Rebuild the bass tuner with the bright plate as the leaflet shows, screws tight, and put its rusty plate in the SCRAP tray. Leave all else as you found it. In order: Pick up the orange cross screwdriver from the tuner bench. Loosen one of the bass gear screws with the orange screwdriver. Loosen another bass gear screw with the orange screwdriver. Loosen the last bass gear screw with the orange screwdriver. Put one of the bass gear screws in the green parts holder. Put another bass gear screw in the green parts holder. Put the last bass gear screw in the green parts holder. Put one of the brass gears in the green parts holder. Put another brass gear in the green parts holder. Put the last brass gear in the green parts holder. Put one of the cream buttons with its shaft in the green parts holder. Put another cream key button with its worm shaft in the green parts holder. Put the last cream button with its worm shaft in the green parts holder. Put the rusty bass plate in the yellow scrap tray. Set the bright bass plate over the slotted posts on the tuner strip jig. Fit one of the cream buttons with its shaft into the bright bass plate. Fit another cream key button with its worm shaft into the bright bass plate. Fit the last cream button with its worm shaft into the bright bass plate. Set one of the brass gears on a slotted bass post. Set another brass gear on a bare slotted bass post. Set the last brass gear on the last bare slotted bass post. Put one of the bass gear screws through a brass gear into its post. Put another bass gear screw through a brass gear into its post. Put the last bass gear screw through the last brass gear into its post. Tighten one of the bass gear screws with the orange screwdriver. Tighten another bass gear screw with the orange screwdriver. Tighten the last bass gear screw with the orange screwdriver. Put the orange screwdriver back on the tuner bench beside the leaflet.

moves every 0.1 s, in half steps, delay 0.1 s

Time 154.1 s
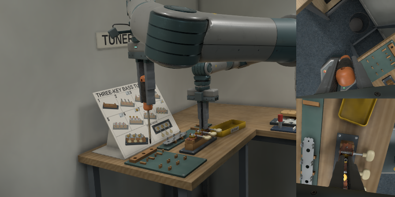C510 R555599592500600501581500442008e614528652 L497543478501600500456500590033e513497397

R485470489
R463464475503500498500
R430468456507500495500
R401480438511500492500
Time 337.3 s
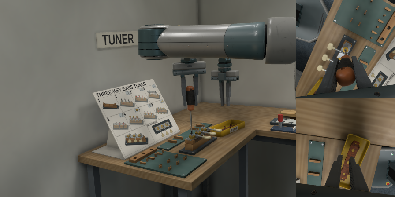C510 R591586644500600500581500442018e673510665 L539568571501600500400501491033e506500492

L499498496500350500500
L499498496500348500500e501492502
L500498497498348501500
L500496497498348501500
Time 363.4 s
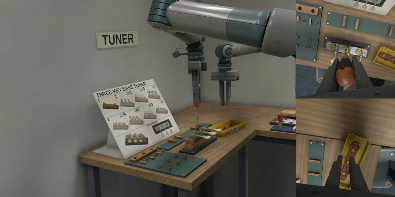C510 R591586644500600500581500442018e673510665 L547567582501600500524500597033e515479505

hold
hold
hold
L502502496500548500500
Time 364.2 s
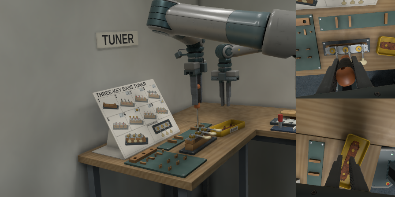C510 R591586644500600500581500442018e673510665 L547568582501600500561500579033e514482505

L499502496501658502500e495530503
L499502496501658502500
L500502497498658501500
L500502497500658500500e498522504
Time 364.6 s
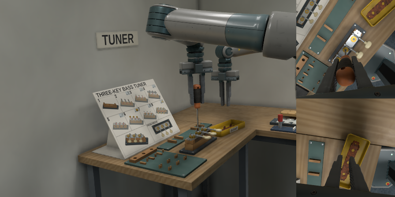C510 R591586644500600500581500442018e673510665 L547568582500600500600500504033e513486505

L500502497500658500500
L500502497501658502500
L500502497501656502500
L500502497501654502500e499524506
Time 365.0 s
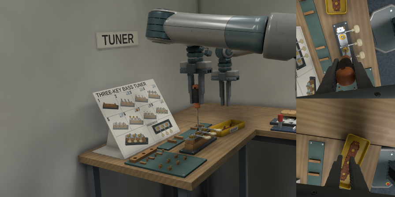C510 R591586644500600500581500442018e673510665 L547568582500600500568500426033e513489505

L499502498500652500500
L499502498500650500500e498516501
L500502497500650500500
L500502497501650502500
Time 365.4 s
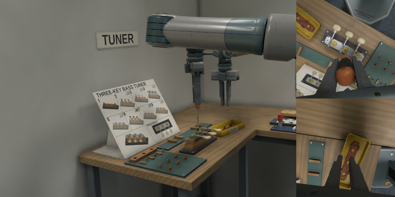C510 R591586644500600500581500442018e673510665 L547568582500600500491500400033e512492505

L500502497501650502500e500516503
L500502497500650500500
L500502497500650500500
L500502497500650500500e501518504
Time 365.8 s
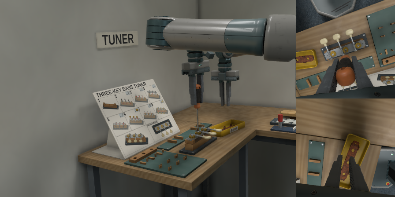C510 R591586644500600500581500442018e673510665 L547568582500600500421500439033e512494504

L500502497500650500500
L500498497500626500500
L500492497500582500500e501500502
L500488497500514500500e502492503
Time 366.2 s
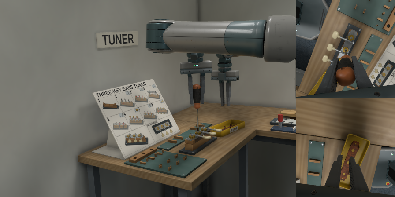C510 R591586644500600500581500442018e673510665 L547568582500600500401500512033e512496505

L500488497500444500500e502486499
L502492496500390500500e502490503
L502496496500362500500e502492503
L499496496501352502500
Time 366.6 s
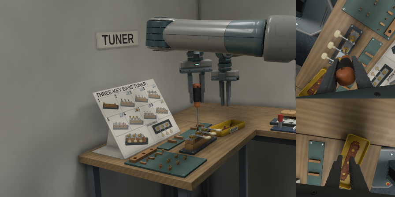C510 R591586644500600500581500442018e673510665 L547567582500600500401500483033e512495504

L499498496501350502500e502486499
L499498496501348502500
L501498494500348500500
L502496496500348500500e504484502
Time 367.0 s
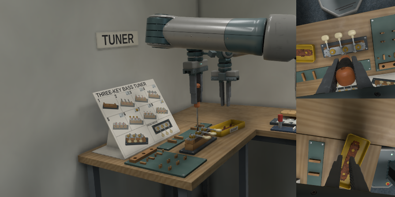C510 R591586644500600500581500442018e673510665 L547567582500600500447500415033e512492504

L500498497500348500500
L500498497500348500500
L502498496500348500500e505482504
L502496496500348500500
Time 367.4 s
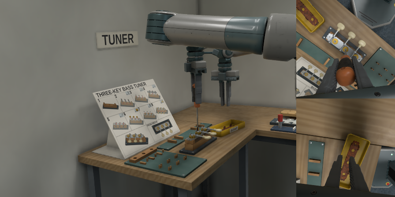C510 R591586644500600500581500442018e673510665 L547567582500600500529500404033e512490504

L502496496500348500500
L502498496500348500500e506482505
L502498496500348500500
L502498496500348500500
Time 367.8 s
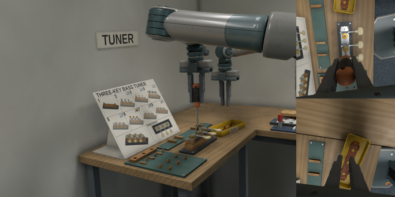C510 R591586644500600500581500442018e673510665 L547567582500600500591500458033e513487505

L502498496500348500500e508478504
L502498499500348500500
L502496499500348500500
L503496498500348500500e510476508
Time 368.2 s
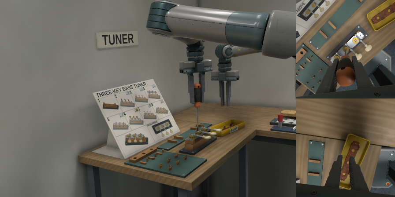C510 R591586644500600500581500442018e673510665 L547567582500600499591500541033e514483505

L502498496500356500500
L502498496500368500500
L500500497502398499500e508482504
L500508497500438500500
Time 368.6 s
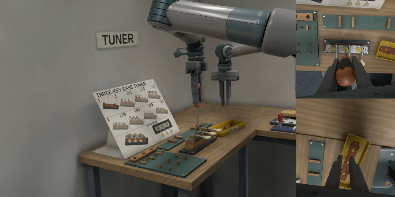C510 R591586644500600500581500442018e673510665 L547567582500600499535501593033e515479506

L500510497
hold
hold
hold
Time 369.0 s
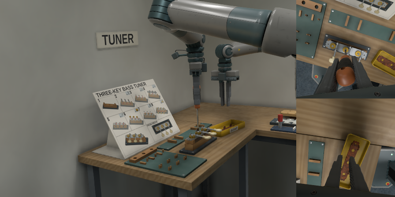C510 R591586644500600500581500442018e673510665 L547568582501600499517501599033e516477506

L499502496500548500500
L501502494500596500500
L501502494500636500500e489536498
L501502494500652500500
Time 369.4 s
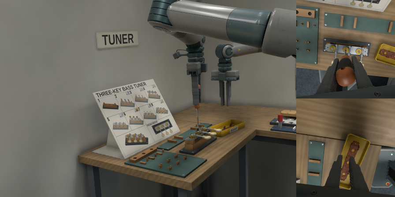C510 R591586644500600500581500442018e673510665 L547568582500600500544500590033e516479506

L499502496500656500500e493530500
L499502496500658500500
L499502496500658500500
L499502496500658500500e494526499
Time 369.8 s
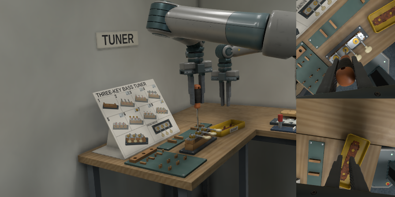C510 R591586644500600500581500442018e673510665 L547568582500600500597500525033e514483505

L499502496501656502500
L498502497501656502500
L499502498501656502500e497522502
L499502498500658500500
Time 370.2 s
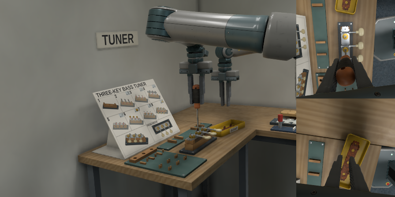C510 R591586644500600500581500442018e673510665 L547568582500600500582500443033e513487504

L499502498500658500500
L500502497501658502500e499524506
L500502497501654502500
L500502497501652502500
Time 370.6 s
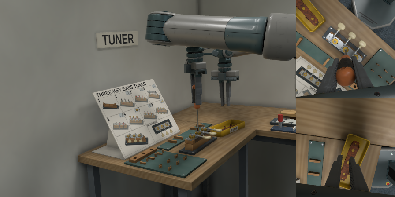C510 R591586644500600500581500442018e673510665 L547568582500600500510500400033e512490504

L502502499500650500500e500518503
L502502499500650500500
L500502497500650500500
L500502497500652500500e500516503
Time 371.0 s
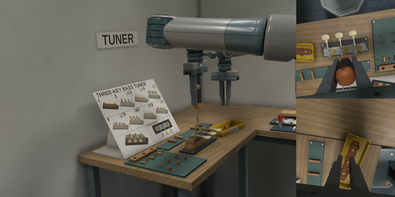C510 R591586644500600500581500442018e673510665 L547568582500600500433500426033e512493505

L500502497502652499500
L502502496500652500500
L502498496500622500500
L502490496e501500502
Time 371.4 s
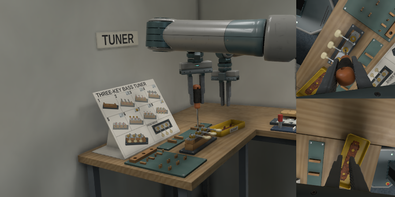C510 R591586644500600500581500442018e673510665 L547568582500600500400500499033e512495504

L500488497500500500500e502494503
L500488497500432500500e502484499
L500492497500382500500e502486499
L500496497500358500500e502486499
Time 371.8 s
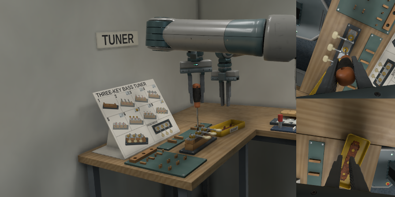C510 R591586644500600500581500442018e673510665 L547567582500600500400500498033e512495505

L499498496500350500500
L499498496501350502500
L499498496501350502500e503490505
L500498497501348502500
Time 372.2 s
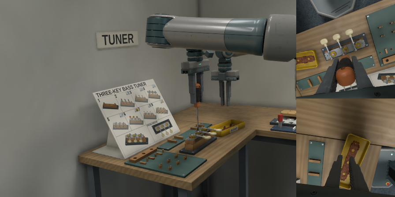C510 R591586644500600500581500442018e673510665 L547567582500600500433500425033e512492504

L500496497500348500500e505482504
L501498494500348500500
L501498494500348500500
L502496496500348500500e506482505
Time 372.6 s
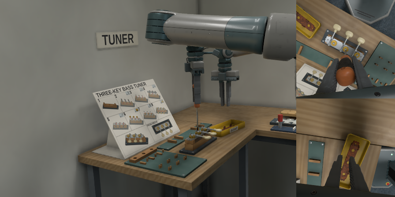C510 R591586644500600500581500442018e673510665 L547567582500600500512500401033e512490504

L502498496500348500500
L502498496500348500500e507480507
L502498496500348500500
L502496496500348500500e508476504
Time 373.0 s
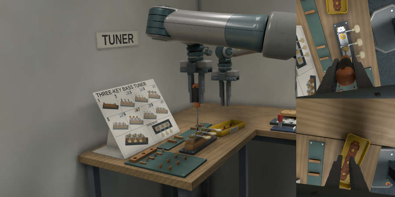C510 R591586644500600500581500442018e673510665 L547567582499600500582500443033e513487505

L502496496500348500500
L503498498500348500500e510476508
L502498496500348500500
L503498498500348500500e509472503
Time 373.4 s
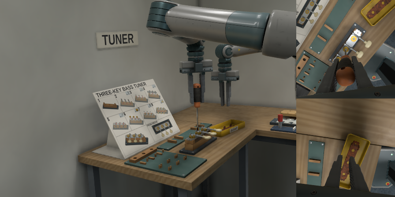C510 R591586644500600500581500442018e673510665 L547567582500600499597501524033e514483505

L500498497502348499500
L500496497502358499500
L500496497500372500500
L502502496500406500500e510482508
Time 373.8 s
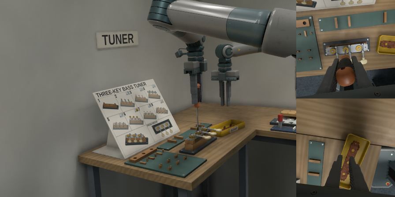C510 R591586644500600500581500442018e673510665 L547567582500600500548500588033e516478505

L503508498
L500510497
hold
L500502497500498500500
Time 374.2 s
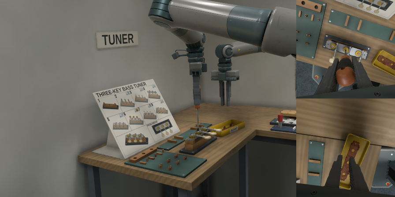C510 R591586644500600500581500442018e673510665 L547568582500600500518500598033e517476506

hold
hold
L501502494500548500500
L501502494500596500500
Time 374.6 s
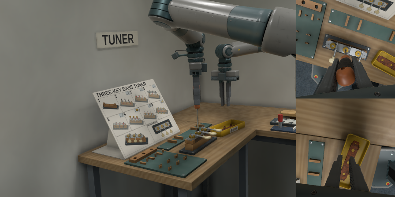C510 R591586644500600500581500442018e673510665 L547568582501600500517500598033e517476506

L501502494500636500500e489534498
L499502496500650500500
L499502496500656500500
L499502496500658500500e492530499
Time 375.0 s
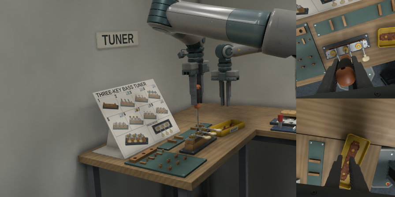C510 R591586644500600500581500442018e673510665 L547569582501600500577500564033e515480505

L499502496501658502500
L499502496501658502500
L499502496500656503500
L499502498498656501500e497526502
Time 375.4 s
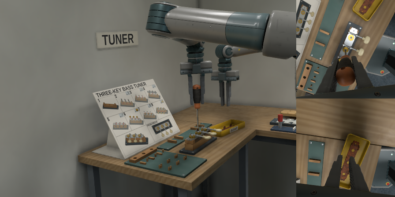C510 R591586644500600500581500442018e673510665 L547569582500600500598500482033e513484505

L499502498498656501500
L499502498500658500500
L499502498501658502500e497524502
L499502498501658502500
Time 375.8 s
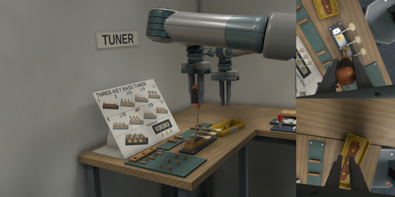C510 R591586644500600500581500442018e673510665 L547569582500600500550500414033e513488505

L500502497501656502500e498516501
L500502497500656500500
L500502497500654500500
L500502497500654500500e498518501
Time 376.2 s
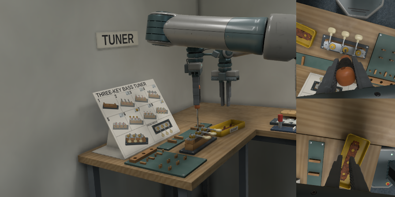C510 R591586644500600500581500442018e673510665 L547569582500600500467500406033e512491504

L500502497500654500500
L500502497500654500500
L502502496500654500500e498518501
L502502496500650500500
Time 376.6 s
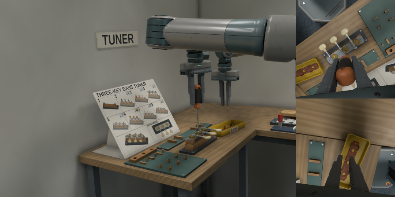C510 R591586644500600500581500442018e673510665 L547569582500600500407500462033e512493504

L502496496500614500500
L500490497500564500500
L500488497500490500500
L500488497500424500500e503490505
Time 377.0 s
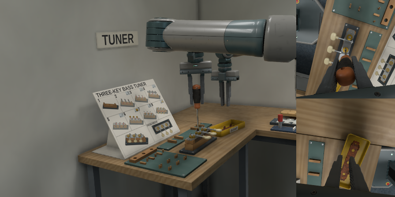C510 R591586644500600500581500442018e673510665 L547568582500600500402500519033e512495505

L500494497500378500500e503482500
L500496497500358500500
L499498496501352502500
L499496496501350502500
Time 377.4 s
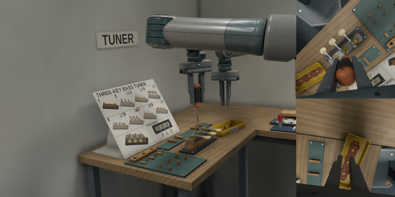C510 R591586644500600500581500442018e673510665 L547568582501600500410500457033e512493504

L499498496501348502500e503484500
L499498496500348500500
L499498496500348500500
L502496496500348500500e506480505
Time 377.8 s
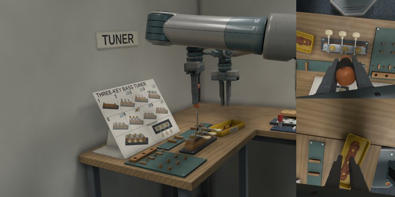C510 R591586644500600500581500442018e673510665 L547568582500600500472500404033e512490504

L502496496500348500500
L502498496500348500500
L502498496500348500500e506482505
L502498496500348500500
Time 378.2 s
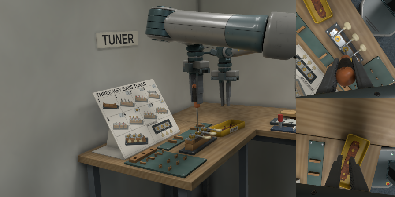C510 R591586644500600500581500442018e673510665 L547567582500600500554500416033e513487505

L502496496500348500500e508476504
L502498496500348500500
L502498496500348500500e509478506
L502498496500348500500
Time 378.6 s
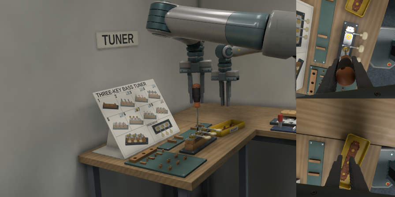C510 R591586644500600500581500442018e673510665 L547568582500600500599500485033e514483505

L503496498500348500500e512470506
L503498498500348500500
L503496498500348500500
L500498497500358500500
